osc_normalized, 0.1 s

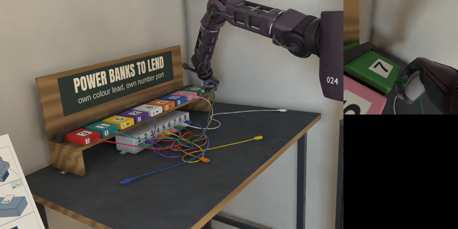R 34 -717 936, 4 -28 -96, -94 -32 5, 1, tips 13 30 90, 15 48 92, 5 38 53, -9 36 47, -18 36 43. Base. Camera 936 563 1322, -47 -83 -29, -85 51 -9

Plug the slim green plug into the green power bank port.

[-0.006, 0.004, 0.000, 0.000, 0.000, 0.000, 1.00, 0.000, -0.013, 0.010, 0.000, 0.012, 0.009, 0.000, 0.000, 0.000, 0.000, 0.000, 0.000, 0.000, 0.000, 0.000, 0.000, 0.000, 0.000]
